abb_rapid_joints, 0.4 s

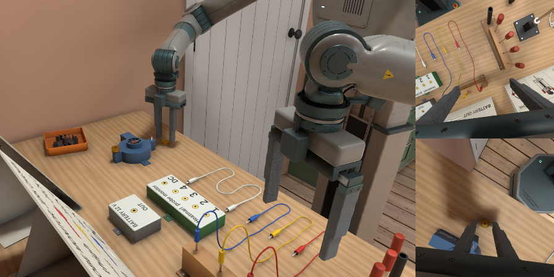R joints 44 45 -71 99 56 -80 15, 529 -277 836, 0 0 -100, -61 79 0, 41. L joints 50 57 -48 99 70 -99 33, 579 428 1036, 0 0 -100, 0 100 0, 128. Torso joints 887. Base. Camera 915 746 1396, -42 -78 -46, -89 45 5
T_ROB_R: MoveAbsJ [43.7,44.8,-71.5,99.2,55.9,-79.8,14.7], vmax, fine, tool0;
T_ROB_R: g_MoveTo 40.7;
T_ROB_L: MoveAbsJ [49.7,56.8,-48.2,99.4,70.3,-99.2,33.2], vmax, fine, tool0;
T_ROB_L: g_MoveTo 128.0;
Set_torso [887.1];
Set_base [0.0,0.0,0.0];

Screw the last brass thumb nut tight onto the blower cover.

T_ROB_R: MoveAbsJ [43.9,44.8,-72.1,99.0,55.9,-79.3,14.4], vmax, fine, tool0;
T_ROB_L: MoveAbsJ [49.7,56.8,-48.2,99.5,70.3,-99.2,33.2], vmax, fine, tool0;
